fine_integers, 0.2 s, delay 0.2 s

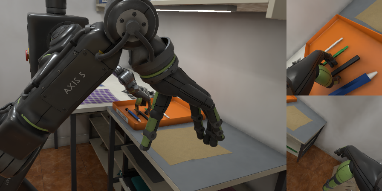R 156 -570 1120, 0 0 -100, 100 0 0, 96, tips 15 -12 123, 21 106 124, 4 106 125, -13 107 122, -28 104 102. L 477 240 819, -1 0 -100, -100 -3 1, 34, tips 15 -22 124, 24 -71 125, 6 -71 125, -10 -40 67, -22 -39 60. Base. Camera -67 -891 1318, 41 86 -30, 91 -41 7
15636,-56988,111958,-22208,-22200,-20,9600,1494,-1202,12307,2112,10563,12425,394,10632,12533,-1255,10667,12163,-2815,10435,10223,47699,24020,81853,22485,-21912,-97,3431,1522,-2180,12436,2374,-7093,12518,596,-7130,12483,-972,-4045,6661,-2155,-3934,6008,0,0,0

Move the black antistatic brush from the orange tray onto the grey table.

15600,-56997,111959,-22214,-22206,-9,9600,1492,-1200,12307,2112,10562,12425,393,10631,12533,-1256,10666,12164,-2816,10434,10224,47605,23969,81705,22478,-21904,-113,2419,1514,-2791,12434,2368,-6702,12519,596,-6730,12483,-973,-4047,6668,-2138,-3935,6018,-20,20,0
